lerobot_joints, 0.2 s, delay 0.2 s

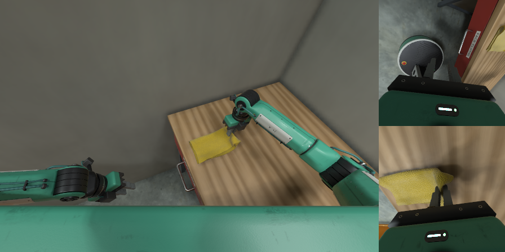R joints 37 34 -50 95 -125 94 21, 560 -195 844, -5 11 -99, 38 -91 -12, 8. L joints 58 76 -110 141 37 -42 -77, 291 229 876, 16 -40 -90, 36 -83 43, 32. Torso joints 730. Base. Head 0 54. Camera 127 1 1510, 58 0 -82, 0 -100 0
{"right_j1.pos": 37.2, "right_j2.pos": 33.7, "right_j3.pos": -49.8, "right_j4.pos": 94.5, "right_j5.pos": -124.6, "right_j6.pos": 93.6, "right_j7.pos": 20.7, "right_grip.pos": 7, "left_j1.pos": 58.1, "left_j2.pos": 75.9, "left_j3.pos": -110.1, "left_j4.pos": 140.8, "left_j5.pos": 36.8, "left_j6.pos": -42.2, "left_j7.pos": -77.1, "left_grip.pos": 29, "t1.pos": 729.8, "forward.pos": 0.0, "left.pos": 0.0, "turn_left.pos": 0.0, "pan.pos": 0.1, "tilt.pos": 54.5}

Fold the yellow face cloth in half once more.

{"right_j1.pos": 39.7, "right_j2.pos": 32.0, "right_j3.pos": -52.5, "right_j4.pos": 99.2, "right_j5.pos": -128.4, "right_j6.pos": 99.2, "right_j7.pos": 26.8, "right_grip.pos": 4, "left_j1.pos": 58.1, "left_j2.pos": 75.9, "left_j3.pos": -110.2, "left_j4.pos": 140.8, "left_j5.pos": 36.7, "left_j6.pos": -42.2, "left_j7.pos": -77.1, "left_grip.pos": 29, "t1.pos": 729.9, "forward.pos": 0.0, "left.pos": 0.0, "turn_left.pos": 0.0, "pan.pos": 0.1, "tilt.pos": 54.4}
